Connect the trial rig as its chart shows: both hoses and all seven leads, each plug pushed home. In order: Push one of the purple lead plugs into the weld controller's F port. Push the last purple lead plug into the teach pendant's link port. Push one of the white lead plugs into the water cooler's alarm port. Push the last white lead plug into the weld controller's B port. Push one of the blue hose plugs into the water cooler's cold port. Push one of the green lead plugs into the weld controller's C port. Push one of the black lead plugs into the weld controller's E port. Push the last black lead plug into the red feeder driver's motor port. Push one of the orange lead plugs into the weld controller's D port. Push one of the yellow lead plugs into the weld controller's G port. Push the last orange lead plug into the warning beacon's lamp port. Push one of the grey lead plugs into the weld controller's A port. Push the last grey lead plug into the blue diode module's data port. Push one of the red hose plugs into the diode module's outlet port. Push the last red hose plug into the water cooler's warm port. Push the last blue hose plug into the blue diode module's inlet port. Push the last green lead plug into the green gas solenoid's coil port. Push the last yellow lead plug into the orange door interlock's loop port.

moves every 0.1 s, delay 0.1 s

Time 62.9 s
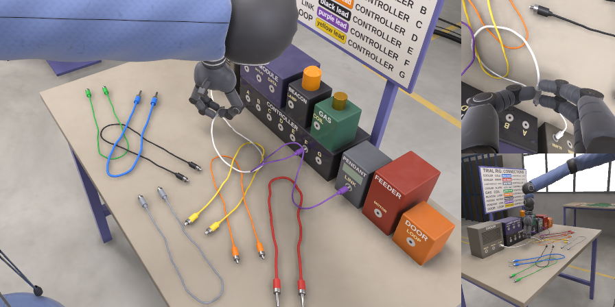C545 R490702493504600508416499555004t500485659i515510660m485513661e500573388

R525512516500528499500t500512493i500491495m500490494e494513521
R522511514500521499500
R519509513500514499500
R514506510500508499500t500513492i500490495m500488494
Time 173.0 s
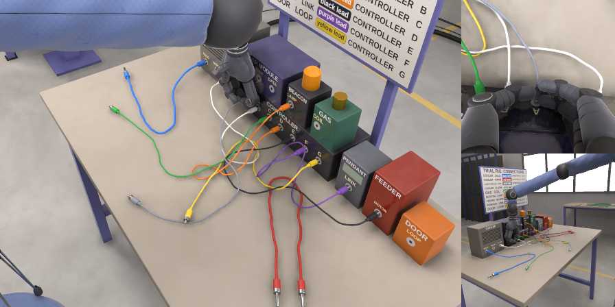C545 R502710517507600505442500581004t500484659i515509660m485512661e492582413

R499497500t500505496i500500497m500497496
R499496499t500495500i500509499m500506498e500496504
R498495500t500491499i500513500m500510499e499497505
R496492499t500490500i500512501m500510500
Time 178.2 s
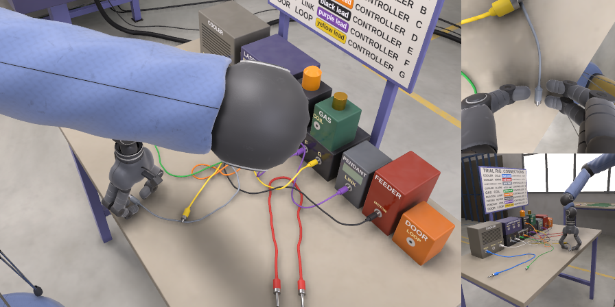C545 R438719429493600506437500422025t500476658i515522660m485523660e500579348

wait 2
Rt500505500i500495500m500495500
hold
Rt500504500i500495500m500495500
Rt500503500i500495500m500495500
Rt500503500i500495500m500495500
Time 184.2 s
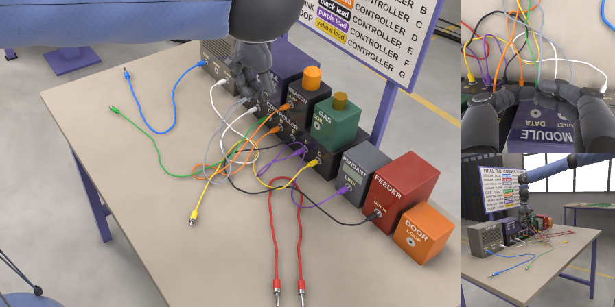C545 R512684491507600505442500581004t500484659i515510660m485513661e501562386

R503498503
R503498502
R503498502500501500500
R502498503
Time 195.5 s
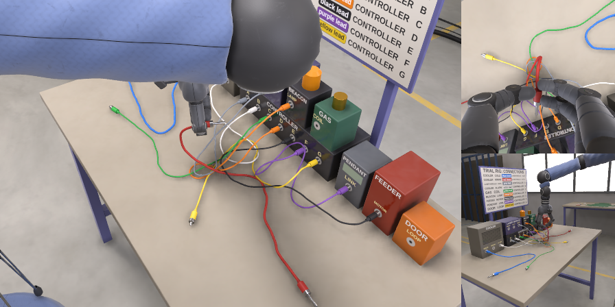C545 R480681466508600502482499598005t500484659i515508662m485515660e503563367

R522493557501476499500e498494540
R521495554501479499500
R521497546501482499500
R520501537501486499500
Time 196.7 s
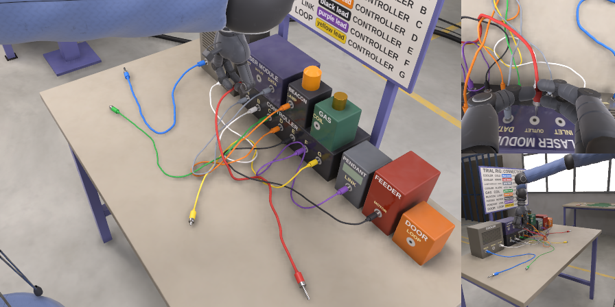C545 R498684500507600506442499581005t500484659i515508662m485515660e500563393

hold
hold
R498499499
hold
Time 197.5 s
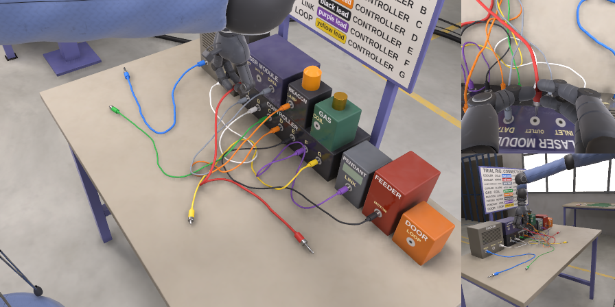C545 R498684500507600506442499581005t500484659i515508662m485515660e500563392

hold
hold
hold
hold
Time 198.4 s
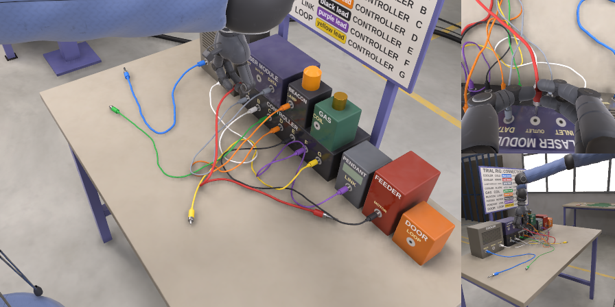C545 R499684500506600505443499582005t500484659i515508662m485515660e500562394

R503501502499501501500
R504499503499501501500
R503499503
R502498503
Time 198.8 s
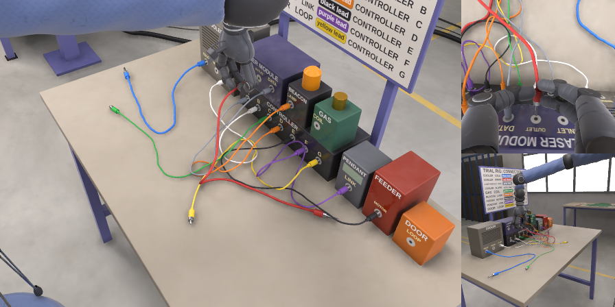C545 R501685502504600503444500583005t500484659i515508662m485515660e499563396

R503498502500501500500
R503498503
R502498503
R503498503
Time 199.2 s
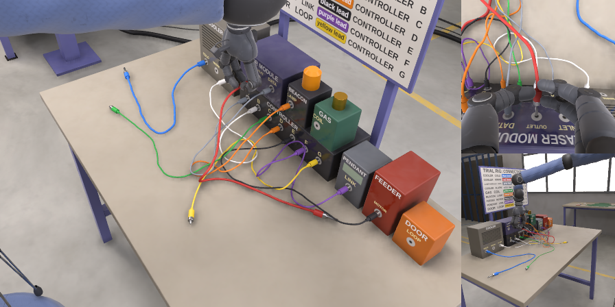C545 R503685503504600503444500583005t500484659i515508662m485515660e499563397

R503498503
R502497503
R502497503
R503498502
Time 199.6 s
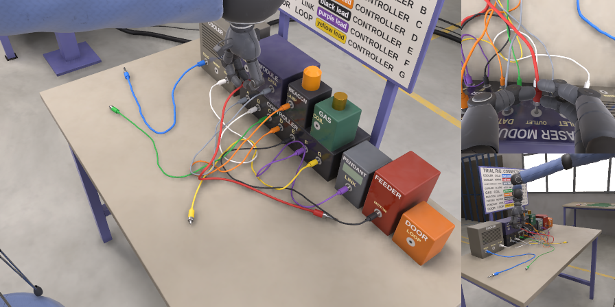C545 R504685504504600503444500583005t500484659i515508662m485515660e498563399

R503498503
R504498503
R504498503
R504498503
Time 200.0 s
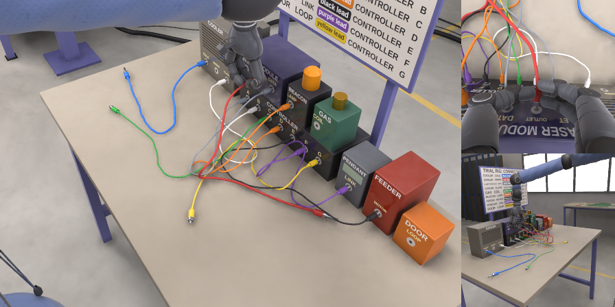C545 R506685505504600503444500583005t500484659i515508662m485515660e498563400

R505498504
R506498505
R507498505
R506498505
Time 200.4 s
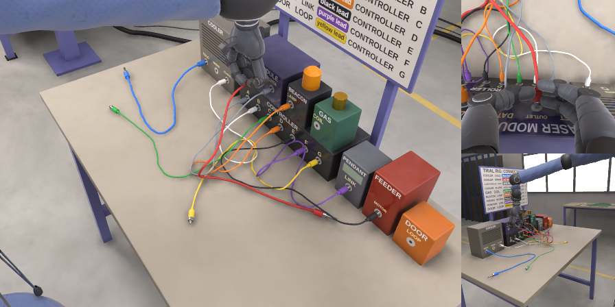C545 R507685506504600503444500583005t500484659i515508662m485515660e498563401

R506498505
R506498505
R506498504
hold
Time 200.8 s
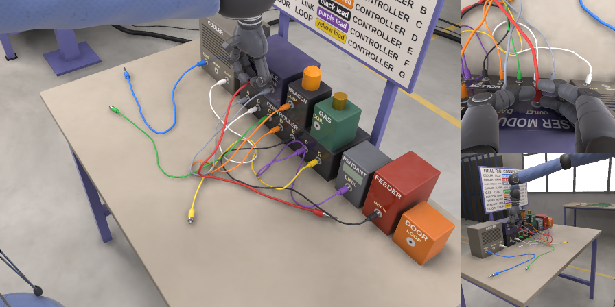C545 R509685507504600503444500583005t500484659i515508662m485514660e497563402

R505498504
hold
hold
R502498502t500514492
R499497500500500500500t500508494i500494494m500494496
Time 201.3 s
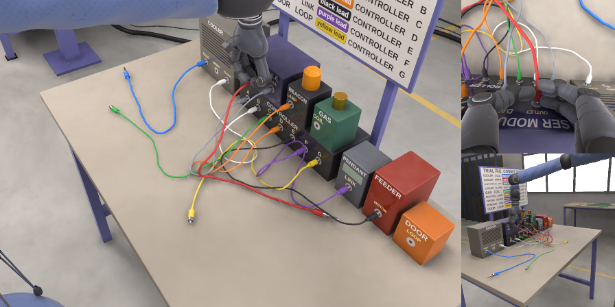C545 R509685507504600503444500583005t500484659i515508662m485514660e497563402

R499496500t500500498i500506498m500501499
R498494500t500494500i500509499m500506500
R497491500t500493500i500511499m500507500
R495489497i500510500
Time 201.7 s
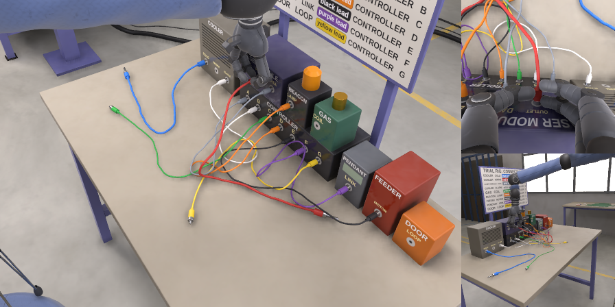C545 R509684507504600503444500583012t500481658i515514660m485518660e498562402

R492486492500502499500t500498500i500505500m500502500
R490484485500504499500
R496488471500507500500e507494477
R504494458500511500500e508487467
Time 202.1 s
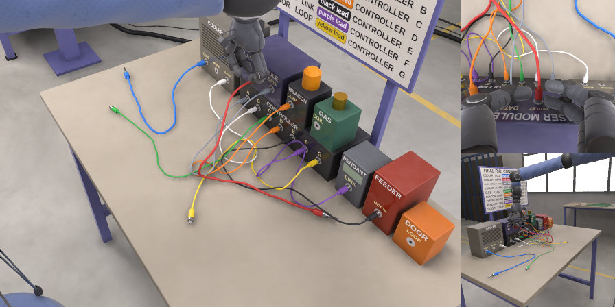C545 R506678502505600503448500585021t500477658i515521660m485521660e500559393

R510498447500515500500e508489456
R513498443500518500500e507497452
R514500440500520500500e505504448
R515499440500521500500e503504448
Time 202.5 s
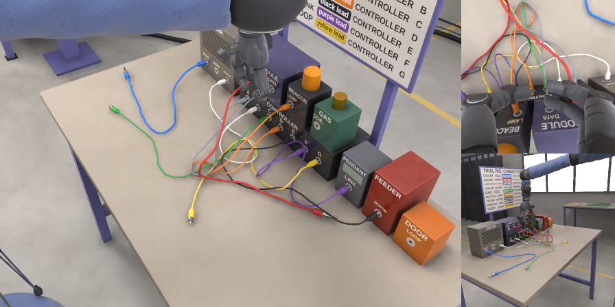C545 R512677478506600502471500596021t500477658i515521660m485521660e503556371

R514502440500522500500e501504451
R514506442499522500500e498507453
R514517445499522500500e497509460
R512530452500522499500
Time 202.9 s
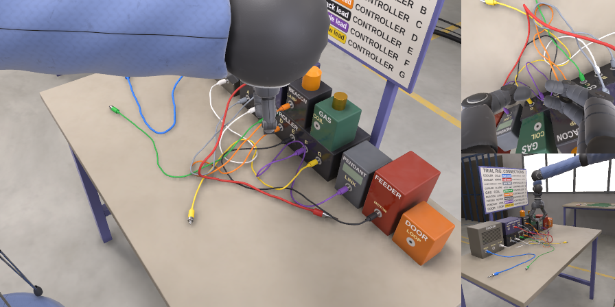C545 R519680452507600500504500600021t500477658i515521660m485521660e503558349

R509541461499520499500
R507544470499517499500
R504543478500514499500
R503537484500511499500
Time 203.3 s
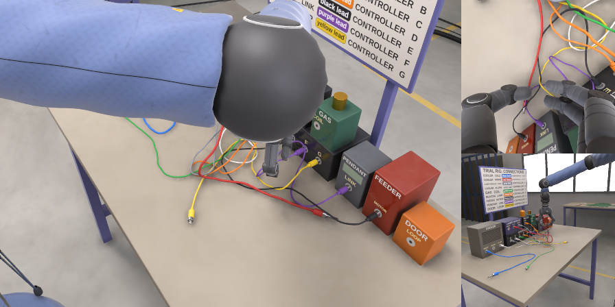C545 R523699436507600496533501594021t500477658i515521660m485521660e501567342

R502530489500507499500
R500524494501504499500
R499514498
R498507499500501500500
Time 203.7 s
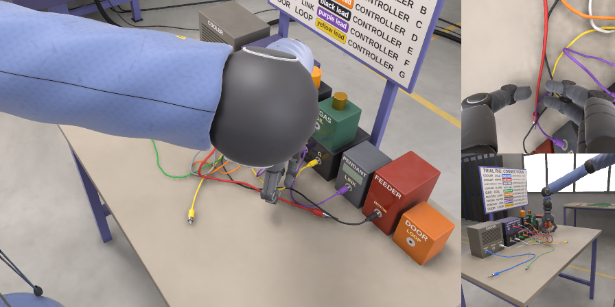C545 R524713431508600496543501590021t500477658i515521660m485521660e501573342

R498502500
hold
hold
hold
hold
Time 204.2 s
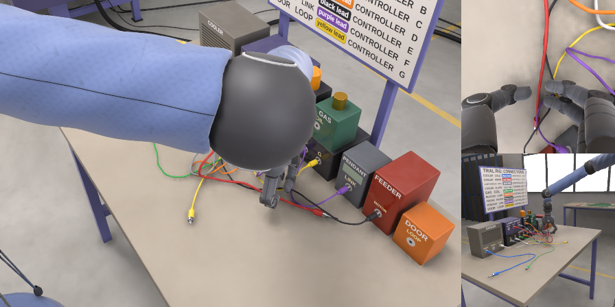C545 R524714431507600496543501590021t500477658i515521660m485521660e501573342

R499498500
R499498501
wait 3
R499499499t500503500i500499500
R499502499500499499500t500504499i500498499m500498499
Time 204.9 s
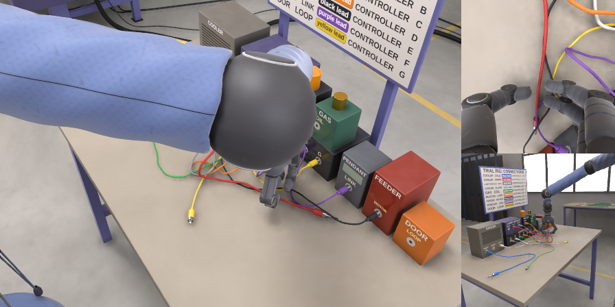C545 R524714432507600496543501590020t500478658i515521660m485521660e501573342

R499504499t500502500i500499500m500499500
R498504499501500499500t500499500m500499500
R498503500m500499501
R499503500500500500500
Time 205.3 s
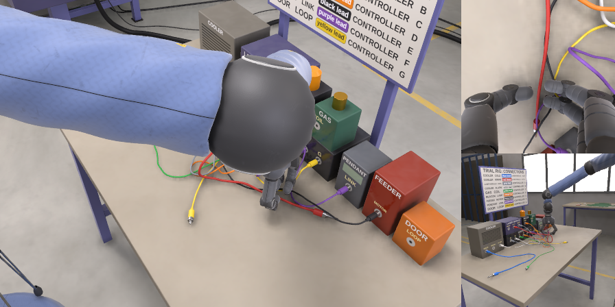C545 R524716431509600497543499590018t500479658i515520660m485520660e500575342

R499503500
R499504500m500499500
R499504500
R498503500
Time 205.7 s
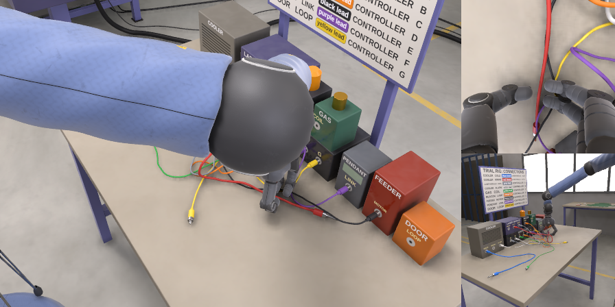C545 R525719431508600496543500590018t500479658i515520660m485520660e500576343

R498502500
R499498500
R498497499i500500501
hold
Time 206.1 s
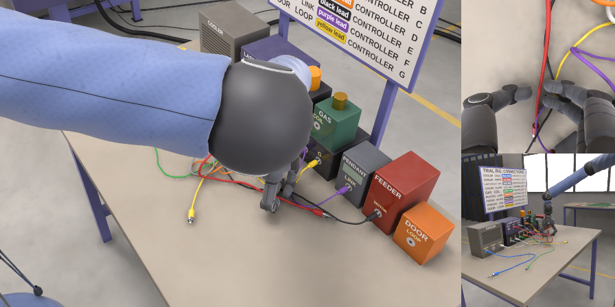C545 R525719431508600497543499590018t500479658i515519660m485519660e500576343

R498499500i500500501
hold
hold
hold
Rt500505500i500495500m500494499
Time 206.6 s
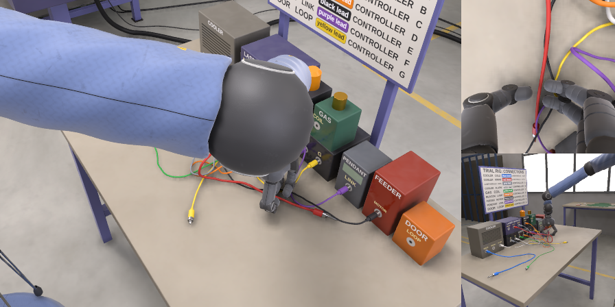C545 R525719432508600497543500590018t500479658i515519660m485519660e500576343

Rm500495500
Ri500495500m500495500
R498500499499501501500t500503501i500495500m500495500
R496500497500501500500t500503501i500495500m500494500
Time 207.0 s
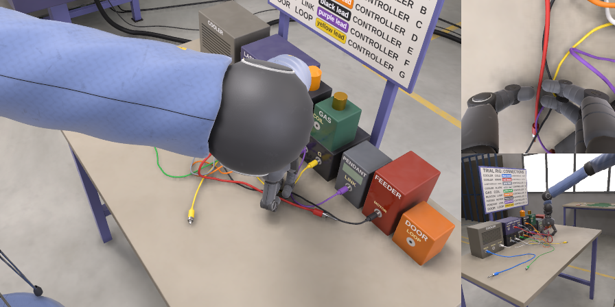C545 R524719432508600496543500590008t500484659i515515661m485515661e500576343

R493499494500502499500t500504500i500494499m500494499
R490499489500505500500t500504499i500494499m500494499
R488499487500508500500t500504500i500494500m500494500
R485498485500511500500t500504500i500495500
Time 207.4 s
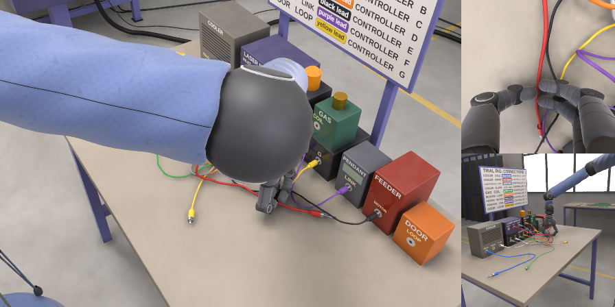C545 R521719428508600496550499587000t500487659i515509661m485509661e500576339

R483498483500512500500t500500499i500494499m500494499
R483498485500511501500t500504497i500497498m500496498
R486499487499509501500t500509494i500494496m500493495
R490499491499506500500t500514491i500491494m500490493
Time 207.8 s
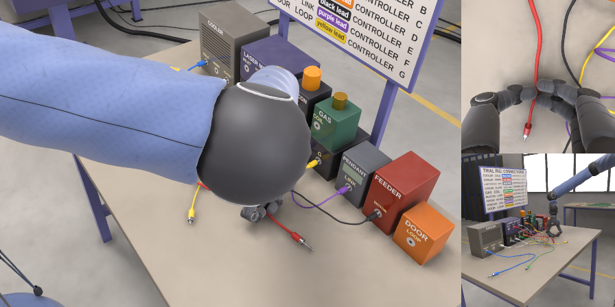C545 R514719421507600494564500577000t500487660i515506660m485506661e498577333

R493498494500503500500t500515491i500490494m500489493
R496498496m500490494
Re501497502
hold
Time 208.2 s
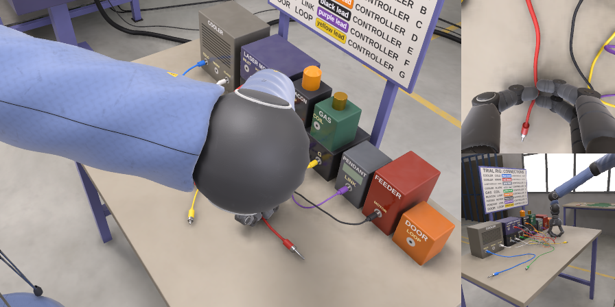C545 R513719419507600494566500575000t500489659i515507660m485506660e498576332

hold
hold
hold
R499499500500501500500m500489494
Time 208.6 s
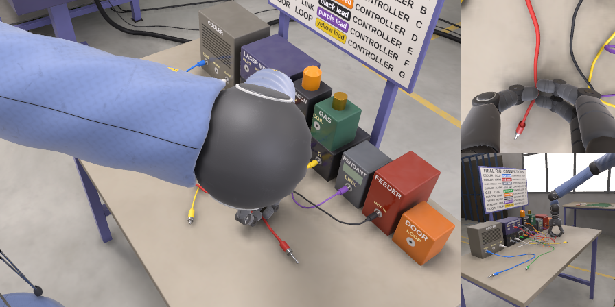C545 R513719419506600494566500575000t500489660i515507660m485506660e498575332

hold
Ri500489494
R499498499
hold
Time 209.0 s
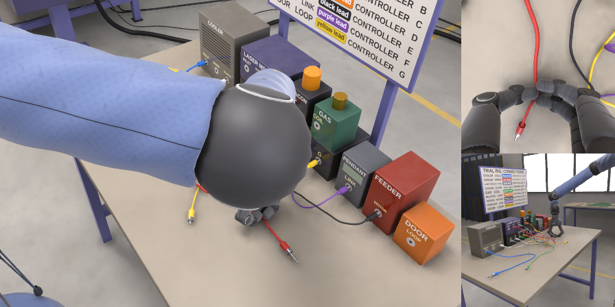C545 R513719419506600494566500575000t500489660i515506660m485506661e498576332

hold
hold
hold
hold
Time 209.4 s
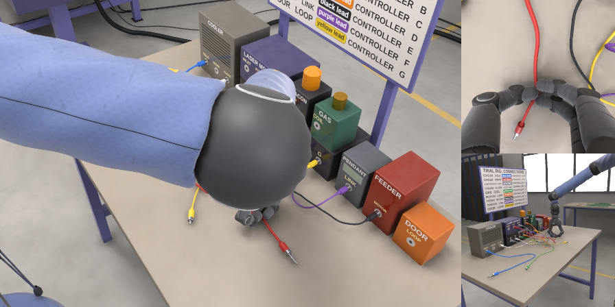C545 R513719419506600494566500575000t500489660i515506660m485506661e498576332

Ri500490494
Rt500507494i500497497m500497496
R499497500t500495498i500508499m500509499
R499495500t500488500i500515500m500515499
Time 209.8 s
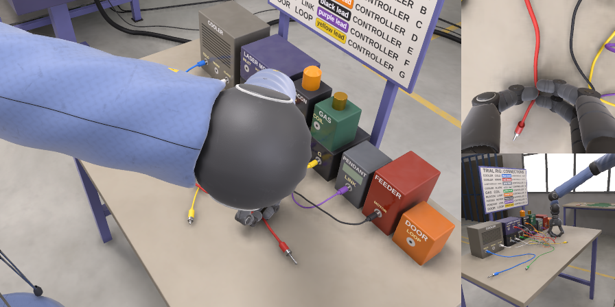C545 R513719419506600494566500575000t500488658i515508659m485508660e498575332

R498493500t500486501i500516501m500516501
R498492500t500491501i500510501m500510501
R499485499500501500500t500497499i500504500m500504500
R500478497500503500500
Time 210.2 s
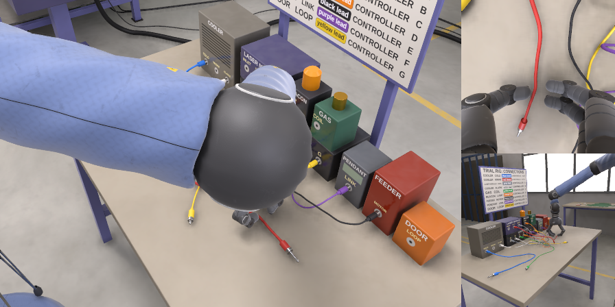C545 R513715418506600494567500574025t500476659i515523660m485523660e498574330

R504474491500507500500
R509475481499510500500
R514482471500513500500
R517491465500516500500
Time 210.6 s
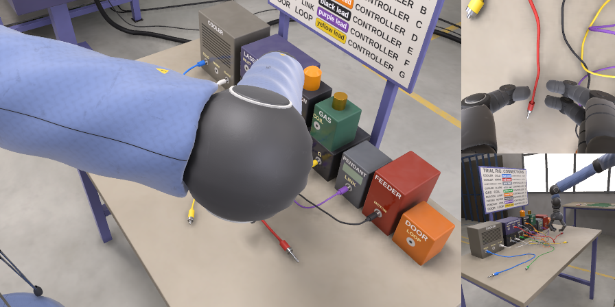C545 R517705411506600493577500564025t500476658i515523660m485523660e496570321

R517500465500514500500
R514506472500510500500e495499486
R509511482500507500500e498500495
R504513492500504500500
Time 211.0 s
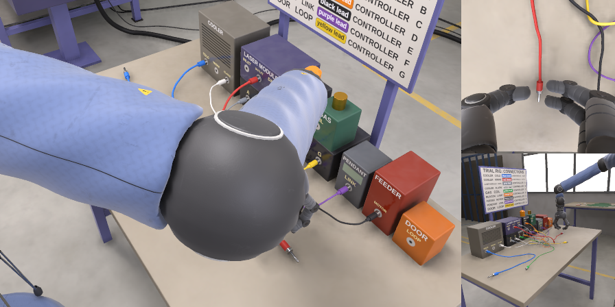C545 R524708398504600493587500550025t500476658i515523660m485523660e494569314

R500510497
R499505499
R499501499
hold
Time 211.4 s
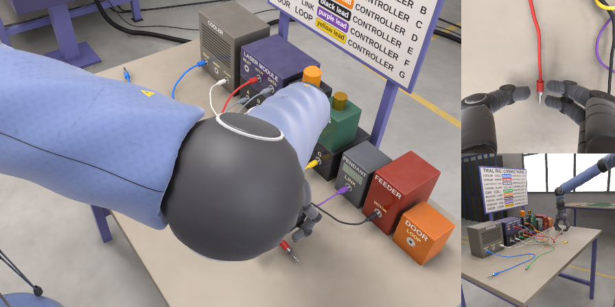C545 R525712397504600492587501548025t500476658i515523660m485523660e494570314

hold
hold
R499499501
R499501502500499500500
R499503503500498500500
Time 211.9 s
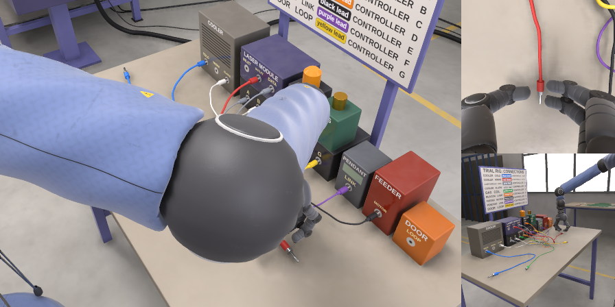C545 R525712397504600492587500549025t500476658i515523660m485523660e494570315

R499503503500498499500
R499503502500498499500
R498503501500498500500
R498504501500498500500
